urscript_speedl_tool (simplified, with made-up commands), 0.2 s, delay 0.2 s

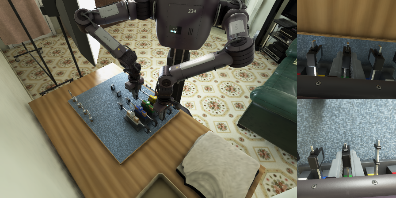R -82 708 708, 0 100 0, 71 0 70, 14. L 80 709 542, 0 100 0, -71 0 -70, 14. Base. Camera 1542, 0 73 69, 100 0 0

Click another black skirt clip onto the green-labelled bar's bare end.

right: speedl(in_tool([-0.002, -0.001, -0.020, 0.00, 0.00, 0.00]), a=5)
right: rq_move(255)
left: speedl(in_tool([0.004, -0.001, -0.023, 0.00, 0.00, 0.00]), a=5)
left: rq_move(255)
set_base([0.000, 0.000, 0.00])
